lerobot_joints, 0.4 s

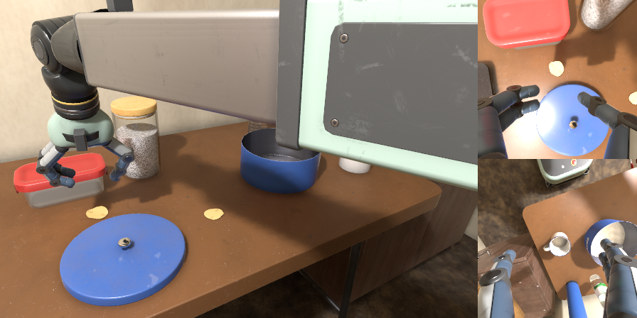R joints 6 102 142 0 -102 -81, 597 -223 265, 0 0 -100, 26 97 0, 126, tips 0 -75 146, 12 74 147, -12 74 147. L joints 22 86 216 7 -71 56, 708 406 110, 28 -1 -96, -17 -98 -4, 54, tips 0 39 138, 12 -32 132, -12 -32 132. Torso joints 624. Camera 163 433 412, 76 -46 -46, -50 -87 4
{"right_j1.pos": 5.7, "right_j2.pos": 101.9, "right_j3.pos": 141.6, "right_j4.pos": 0.1, "right_j5.pos": -102.0, "right_j6.pos": -80.8, "right_grip.pos": 100, "right_thumb_x.pos": 0.0, "right_thumb_y.pos": -74.9, "right_thumb_z.pos": 145.6, "right_index_x.pos": 11.5, "right_index_y.pos": 73.6, "right_index_z.pos": 146.7, "right_middle_x.pos": -11.5, "right_middle_y.pos": 73.6, "right_middle_z.pos": 146.7, "left_j1.pos": 22.0, "left_j2.pos": 85.6, "left_j3.pos": 216.4, "left_j4.pos": 6.9, "left_j5.pos": -70.6, "left_j6.pos": 56.2, "left_grip.pos": 43, "left_thumb_x.pos": 0.0, "left_thumb_y.pos": 38.7, "left_thumb_z.pos": 138.1, "left_index_x.pos": 11.5, "left_index_y.pos": -32.1, "left_index_z.pos": 131.8, "left_middle_x.pos": -11.5, "left_middle_y.pos": -32.1, "left_middle_z.pos": 131.8, "t1.pos": 624.0}

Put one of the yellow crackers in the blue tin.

{"right_j1.pos": 5.6, "right_j2.pos": 101.9, "right_j3.pos": 142.0, "right_j4.pos": 0.0, "right_j5.pos": -102.1, "right_j6.pos": -80.8, "right_grip.pos": 100, "right_thumb_x.pos": 0.0, "right_thumb_y.pos": -74.9, "right_thumb_z.pos": 145.6, "right_index_x.pos": 11.5, "right_index_y.pos": 73.6, "right_index_z.pos": 146.8, "right_middle_x.pos": -11.5, "right_middle_y.pos": 73.6, "right_middle_z.pos": 146.7, "left_j1.pos": 20.7, "left_j2.pos": 78.4, "left_j3.pos": 256.7, "left_j4.pos": 9.3, "left_j5.pos": -58.6, "left_j6.pos": 52.4, "left_grip.pos": 38, "left_thumb_x.pos": 0.0, "left_thumb_y.pos": 33.1, "left_thumb_z.pos": 131.1, "left_index_x.pos": 11.5, "left_index_y.pos": -30.6, "left_index_z.pos": 130.1, "left_middle_x.pos": -11.5, "left_middle_y.pos": -30.6, "left_middle_z.pos": 130.1, "t1.pos": 624.0}
